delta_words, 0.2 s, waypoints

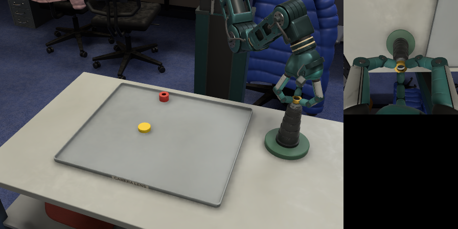R 335 594 839, 0 100 0, -62 0 79, 22, tips 0 -19 135, 17 10 135, -17 10 135. Base. Camera 755, -1 60 80, 100 1 0

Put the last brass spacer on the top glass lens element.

R down 9 tipaway 0 close 15t500514490i480488483m520488484 B500500500
